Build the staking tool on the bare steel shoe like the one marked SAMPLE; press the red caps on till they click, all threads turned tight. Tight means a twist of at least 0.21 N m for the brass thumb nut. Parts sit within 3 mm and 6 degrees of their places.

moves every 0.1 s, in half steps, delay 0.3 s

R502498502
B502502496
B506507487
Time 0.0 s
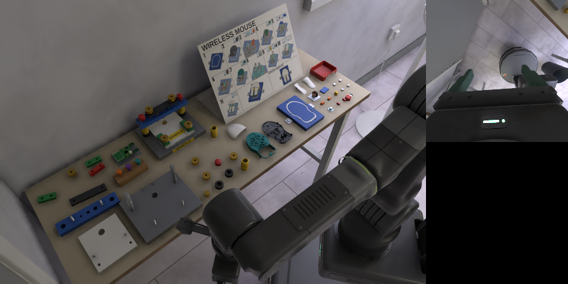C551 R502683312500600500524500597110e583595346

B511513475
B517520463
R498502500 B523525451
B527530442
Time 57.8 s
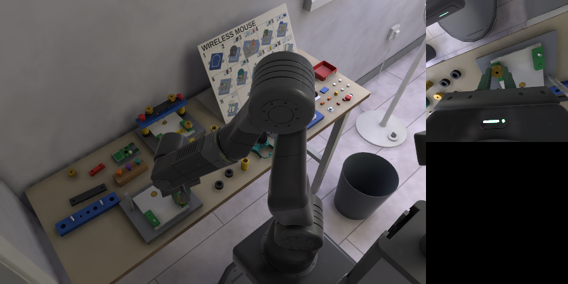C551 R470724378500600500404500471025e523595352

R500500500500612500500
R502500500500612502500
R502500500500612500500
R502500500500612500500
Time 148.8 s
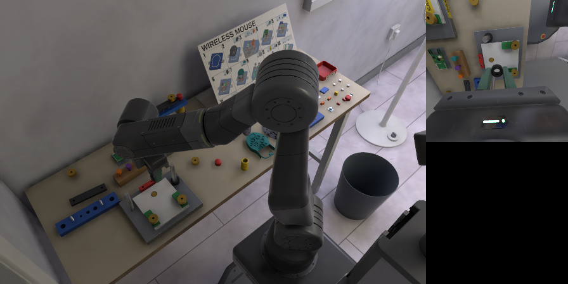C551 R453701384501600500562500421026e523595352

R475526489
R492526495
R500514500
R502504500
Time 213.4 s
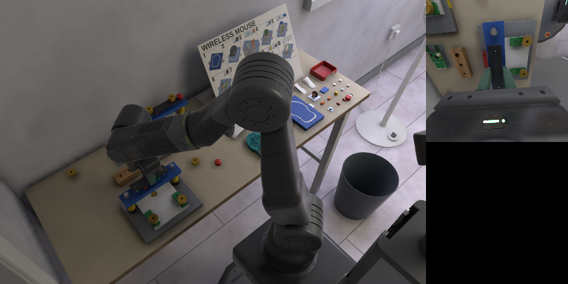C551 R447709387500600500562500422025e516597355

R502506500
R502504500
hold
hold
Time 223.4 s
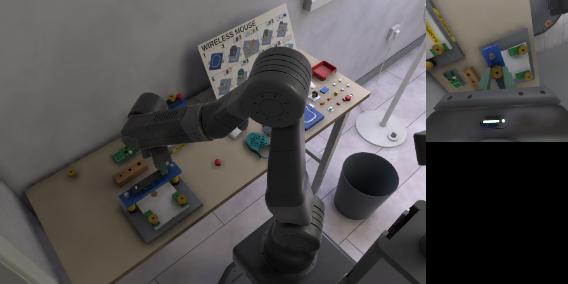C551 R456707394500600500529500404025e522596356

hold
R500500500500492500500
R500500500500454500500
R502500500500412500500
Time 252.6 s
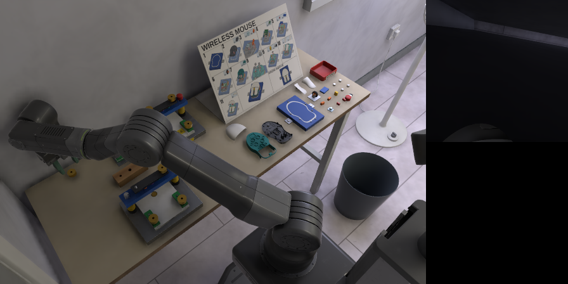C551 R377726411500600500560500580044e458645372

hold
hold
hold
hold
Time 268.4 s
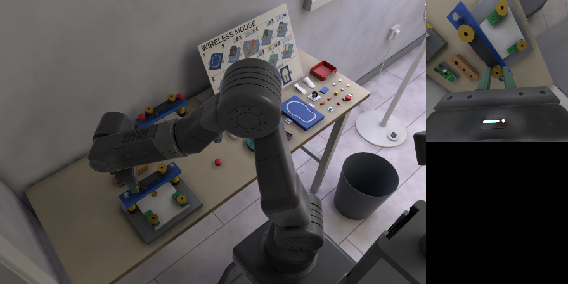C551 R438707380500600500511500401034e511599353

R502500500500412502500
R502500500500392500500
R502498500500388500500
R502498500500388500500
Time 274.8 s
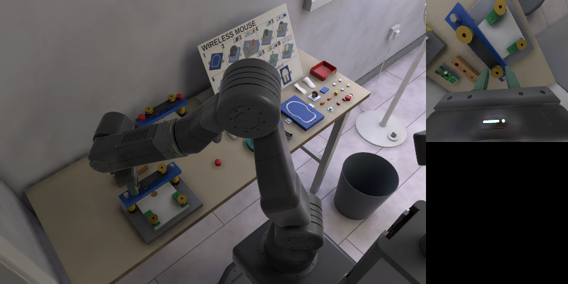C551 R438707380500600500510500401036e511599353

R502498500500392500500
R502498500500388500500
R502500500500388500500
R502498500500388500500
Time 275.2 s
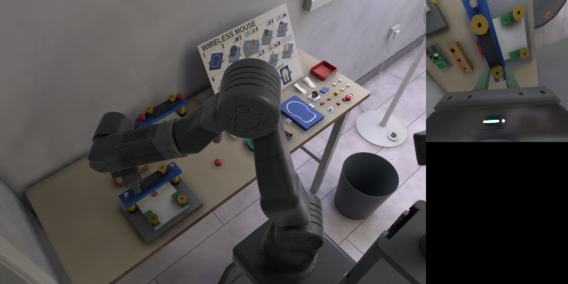C551 R438707380500600500552500415033e511599353

R502498500500388500500
R502498500500388500500
R502500500500388500500
R502498500500388500500
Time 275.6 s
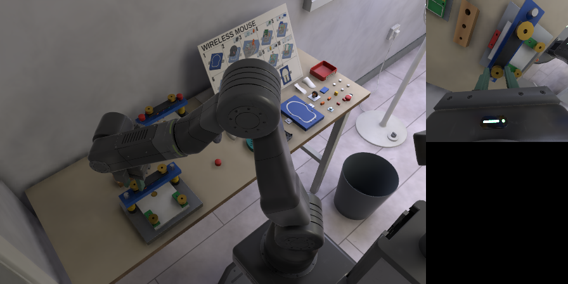C551 R438707380500600500598500482033e511599353

R502498500500388500500
R502498500500388500500
R502500500500388500500
R502498500500388500500
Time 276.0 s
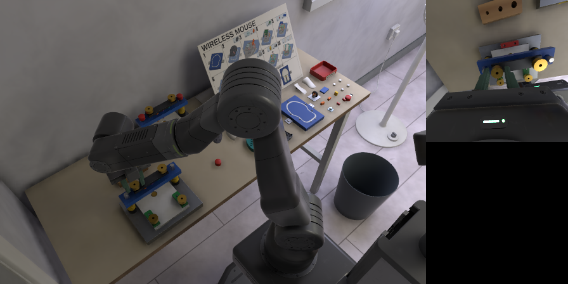C551 R438707380500600500578500562033e511599353

R502498500500388500500
R502498500500388500500
R502500500500388500500
R502500500500388500500
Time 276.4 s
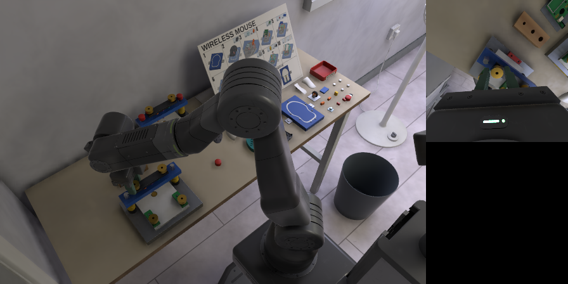C551 R438707380500600500516500599033e511599353

R502498500500388500500
R502498500500388500500
R502498500500388500500
R502498500500388500500
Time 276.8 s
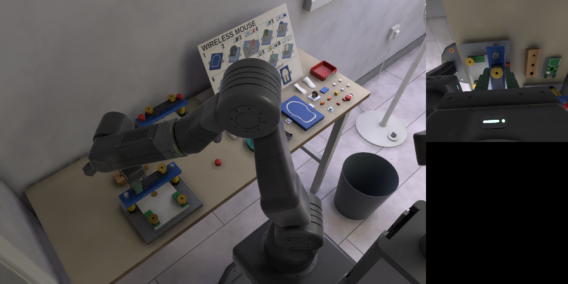C551 R438707380500600500429500570033e511599353

R502498500500388500500
R502500500500388500500
R502500500500388502500
R502498500500396502467
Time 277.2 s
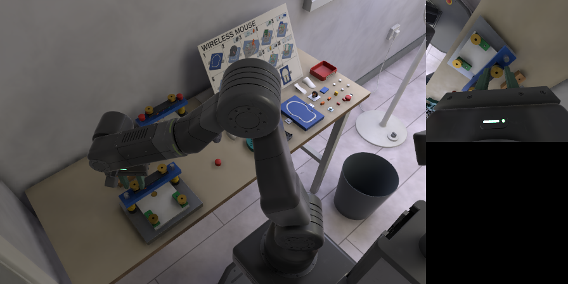C551 R438707380500600500400500493033e511599353

R504498500500436500500
R502498500500478500500
hold
hold
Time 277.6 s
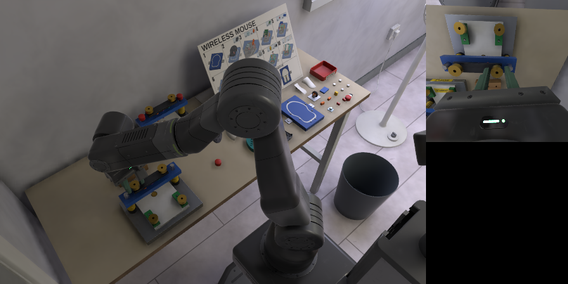C551 R438707380500600500429500429033e511599353

hold
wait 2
R502500500500546500500
R502500500500594500500
R502500500500612500500
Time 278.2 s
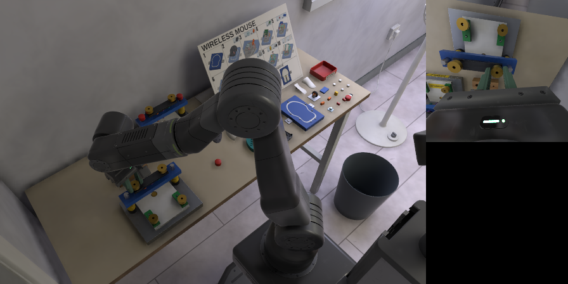C551 R438707380500600500437500423026e511599353

R502500500500612500500
R502500500500612500500
R502500500500612500500
R502500500500612500500
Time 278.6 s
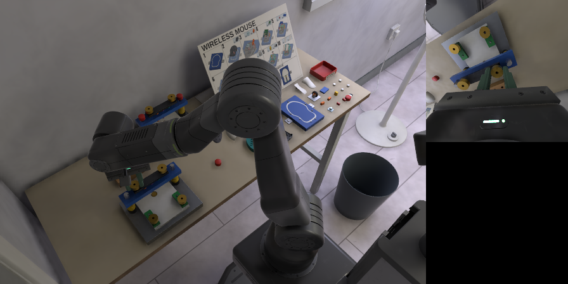C551 R438707380500600500405500468026e511599353

R502500500500612500500
R502500500500612500500
R502500500500612500500
R502500500500612500500
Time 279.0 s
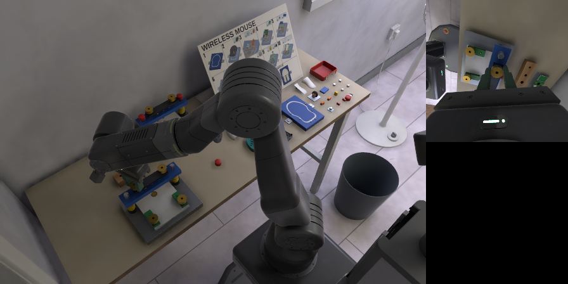C551 R438707380500600500413500549026e511599353

R502500500500612500500
R502500500500612500500
R502500500500612500500
R502500500500612500500
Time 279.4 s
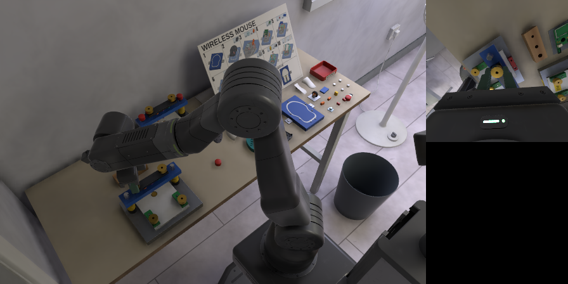C551 R438707380500600500490500599026e511599353

R502500500500612500500
R502500500500612500500
R502500500500612500500
R502500500500612500500
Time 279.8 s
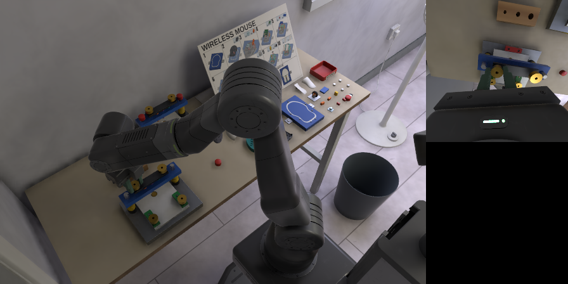C551 R438707380500600500559500580026e511599353

R502500500500612500500
R502500500500612500500
R502500500500612500500
R502500500500612500500
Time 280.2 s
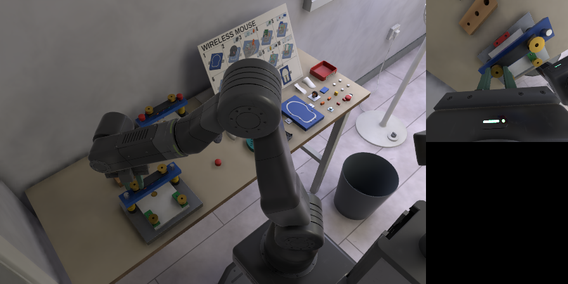C551 R438707380500600500600500498026e511599353

R502500500500612500500
R502500500500612500500
R502500500500606500510
R502500500500566500507
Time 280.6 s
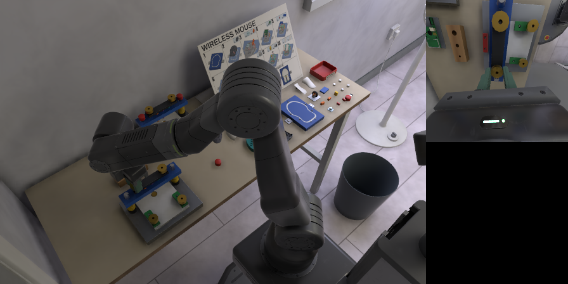C551 R438707380500600500565500424026e511599353

R502500500500524500500
hold
R502498500500492500500
R502498500500452500500
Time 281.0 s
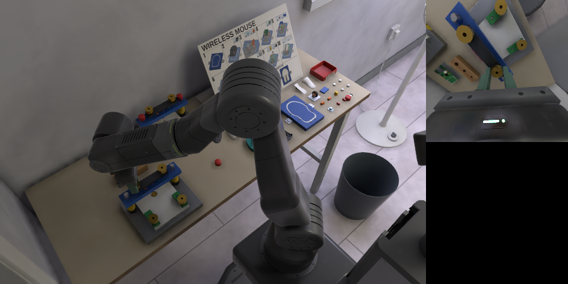C551 R438707380500600500510500400035e511599353

R502498500500410500500
R502500500500392502500
R502500500500388502500
R502498500500388500500
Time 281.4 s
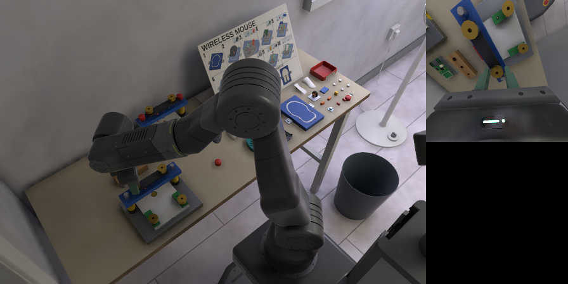C551 R438707380500600500524500403033e511599353

R502498500500388500500
R502498500500388500500
R502498500500388500500
R502498500500388500500
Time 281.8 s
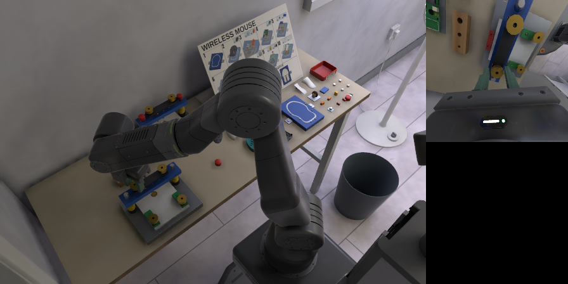C551 R438707380500600500592500462033e511599353

R502500500500388500500
R502500500500388500500
R502500500500388500500
R502498500500388500500
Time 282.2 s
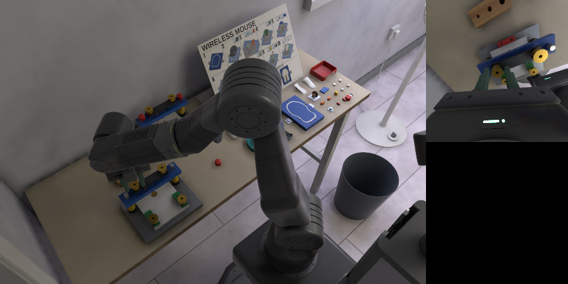C551 R438707380500600500590500544033e511599353

R502498500500388500500
R502498500500388500500
R502500500500388500500
R502500500500388500500
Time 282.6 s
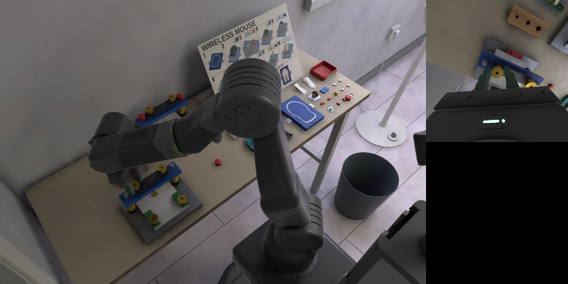C551 R438707380500600500526500596033e511599353

R502498500500388500500
R502498500500388500500
R502498500500388502500
R502500500500388502500
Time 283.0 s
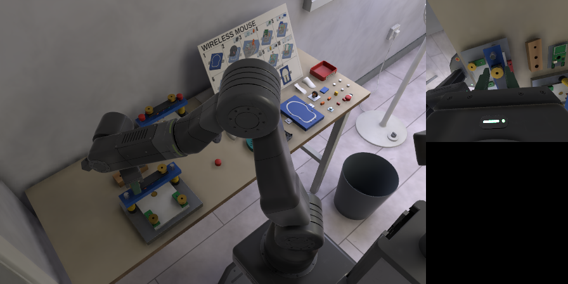C551 R438708380500600500445501584033e511599353

R502500500500388500500
R502498500500388500500
R502498500500388500500
R502498500500388502500
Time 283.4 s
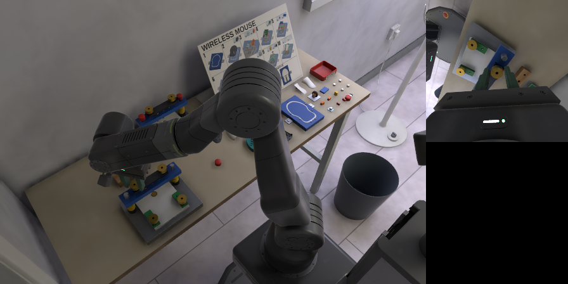C551 R438708380500600500401500515033e511599353

R502500500500396502467
R502498500500436500500
R502498500500478500500
hold
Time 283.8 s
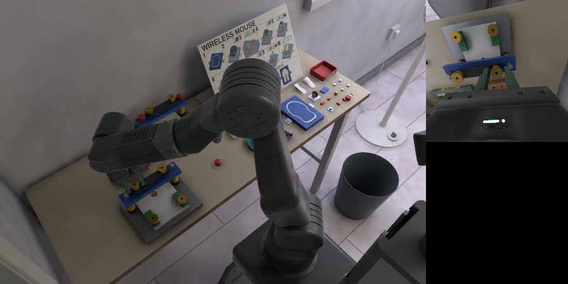C551 R438707380500600500423500436033e511599353

hold
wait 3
R502500500500546500500
R502500500500592500500
R502500500500610500500
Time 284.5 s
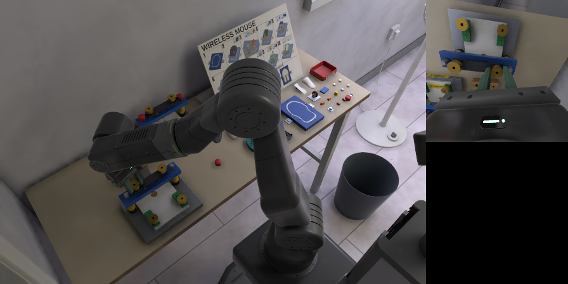C551 R438707380500600500436500423026e511599353

R502500500500610500500
R502500500500610500500
R502500500500610500500
R502500500500610500500
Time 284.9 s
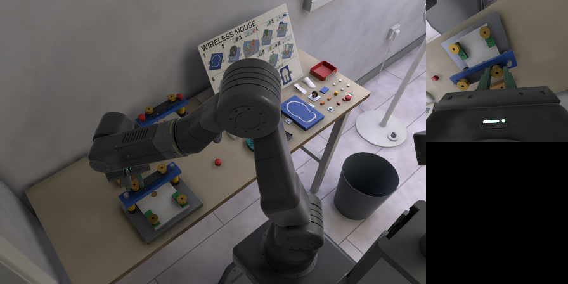C551 R438707380500600500403500477026e511599353

R502500500500612500500
R502500500500612500500
R502500500500610500500
R502500500500610500500
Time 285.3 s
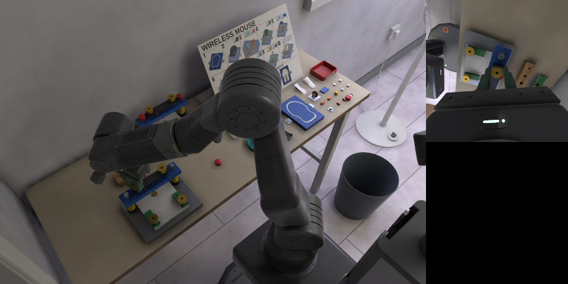C551 R438707380500600500417500556026e511599353

R502500500500612500500
R502500500500612500500
R502500500500610500500
R502500500500610500500
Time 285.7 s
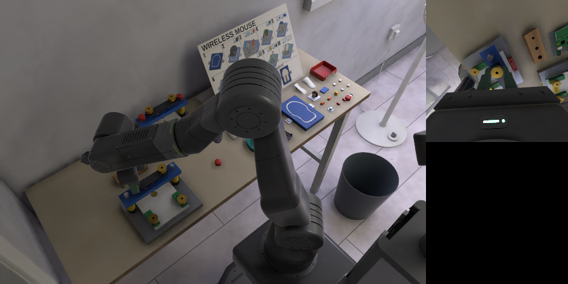C551 R438707380500600500476500597026e511599353

R502500500500610500500
R502500500500610500500
R502500500500612500500
R502500500500612500500
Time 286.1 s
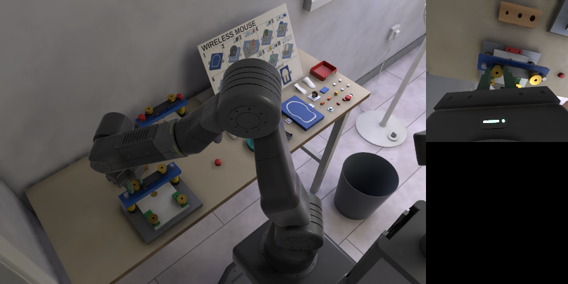C551 R438708380500600500564500576026e511599353

R502500500500610500500
R502500500500610500500
R502500500500612500500
R502500500500612500500
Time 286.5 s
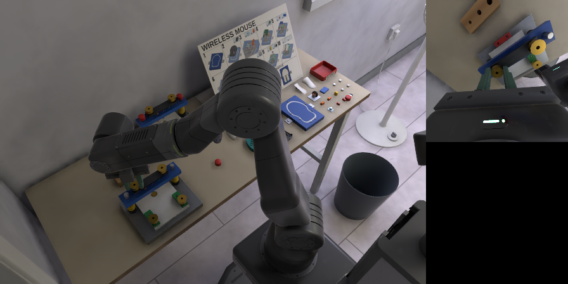C551 R438708380500600500600500504026e511599353

R502500500500604500510
R502500500500566500507
hold
hold
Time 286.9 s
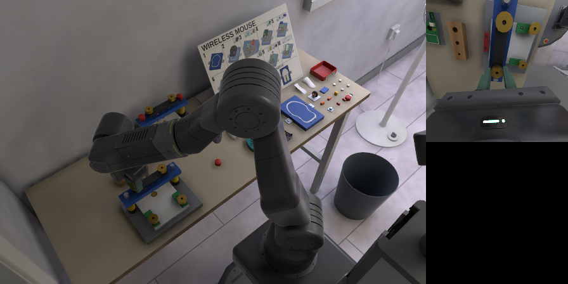C551 R438708380500600500571500429026e511599353

R502498500500494500500
R502498500500456500500
R502500500500416500500
R502500500500400500500
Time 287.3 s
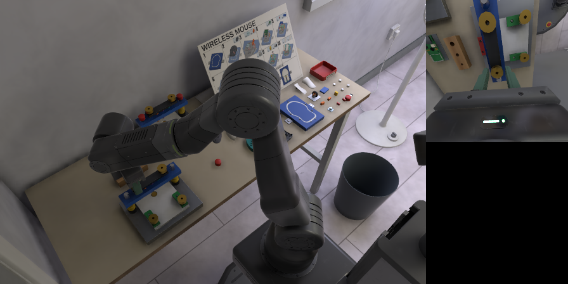C551 R438708380500600500556500417036e511599353

R502498500500398500500
R502498500500396502500
R502498500500396500500
R502498500500396500500
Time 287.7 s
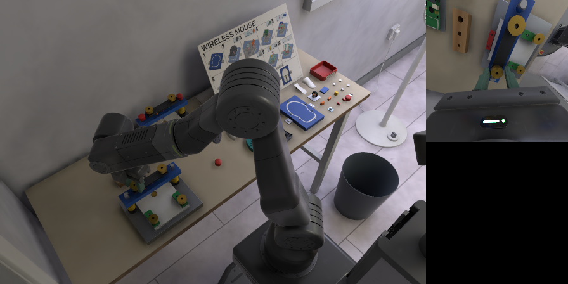C551 R438708380500600500589500455033e511599353

R502500500500404500467
R502500500500440500500
R502498500500478500500
hold
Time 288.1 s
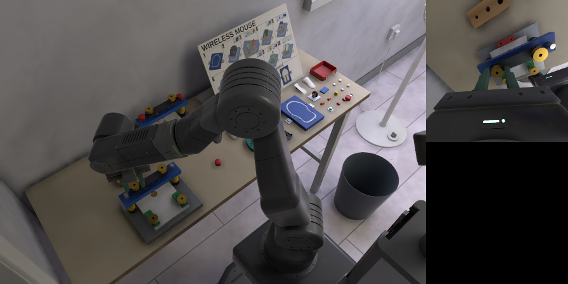C551 R438708380500600500592500540033e511599353

hold
hold
R502498500500530500500
R502498500500558500500
R502498500500570500500
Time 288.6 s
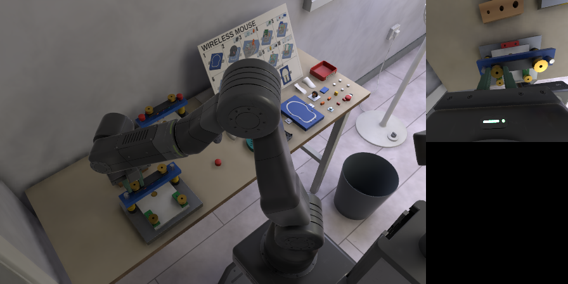C551 R438708380500600500583500556027e511599353

R502498500500568500500
R502498500500558500500
R502498500500548500500
R502498500500544500500
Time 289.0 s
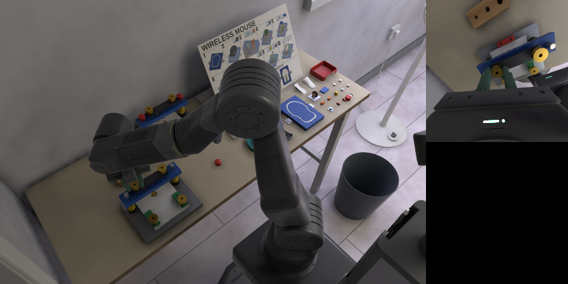C551 R438708380500600500595500531027e511599353

R502498500500542502500
R502498500500532502500
R502498500500520500500
R502498500500514500500
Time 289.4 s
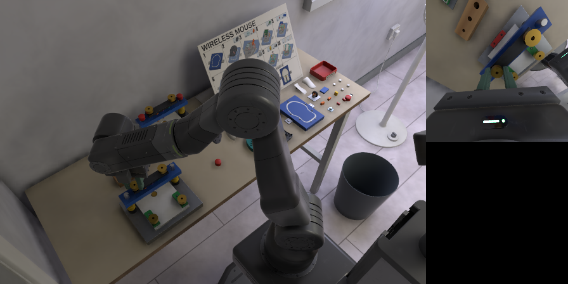C551 R438708380500600500599500487027e511599353

R502498500500514500500
R502498500500514500500
R502498500500514500500
R502498500500524500500
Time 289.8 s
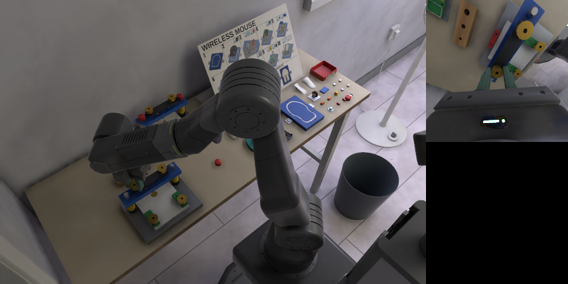C551 R438708380500600500595500470026e511599353

R502498500500534500500
R502498500500538500500
R502498500500542502500
R502498500500544502500
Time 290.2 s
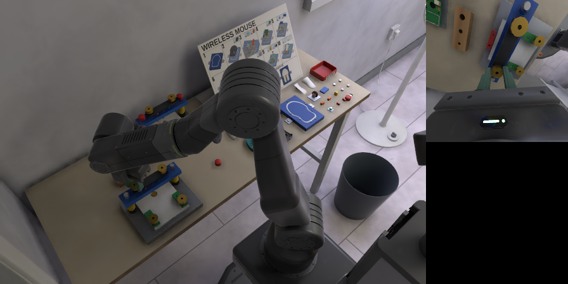C551 R438708380500600500590500457026e511599353

R502498500500542500500
R502498500500532500500
R502498500500522500500
R502498500500518500500
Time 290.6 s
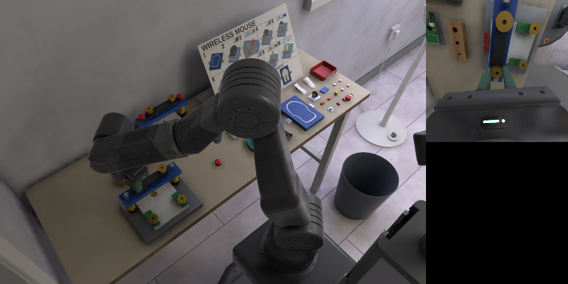C551 R438708380500600500574500433025e511599353

R502498500500518500500
R502498500500518500500
R504498500500518500500
R504498500500518500500
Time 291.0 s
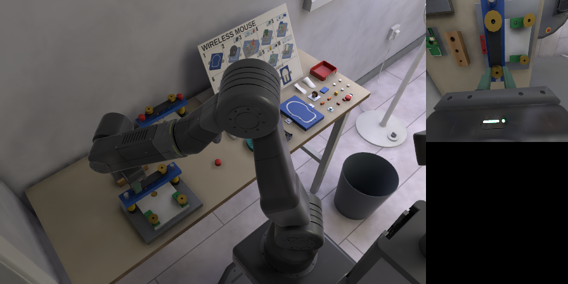C551 R438708380500600500562500422025e511599353

R504498500500518500500
R502498500500518500500
R502498500500518500500
R502498500500518502500
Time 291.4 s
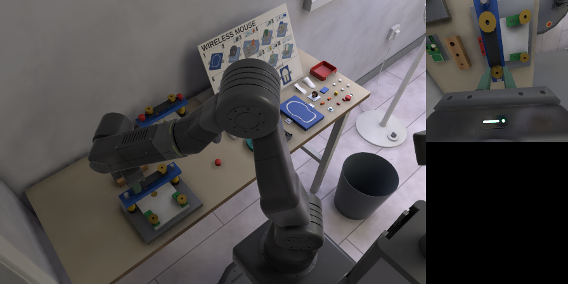C551 R438708380500600500555500417025e511599353

R502498500500516502500
R502500500500512500500
hold
hold
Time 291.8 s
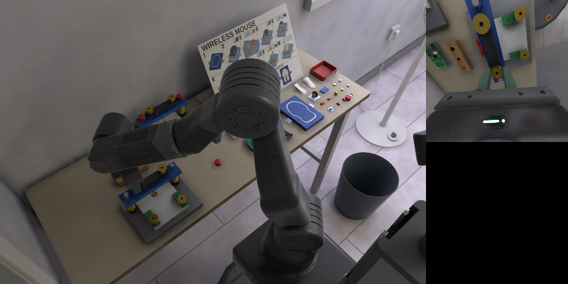C551 R438708380500600500546500411026e511599353

R502498500500502500510
R502498500500502500507
hold
hold
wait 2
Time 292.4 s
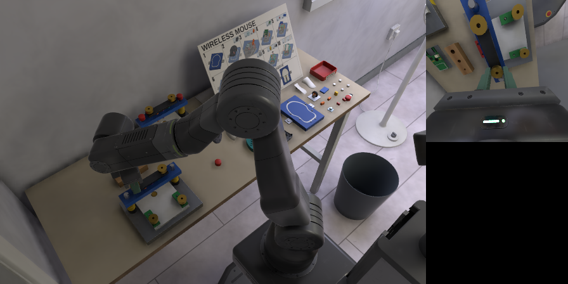C551 R438708380500600500541500409026e511599353

R502500500500494500500
R502500500500458500500
R502500500500418500500
R502498500500400500500
R502498500500396500500
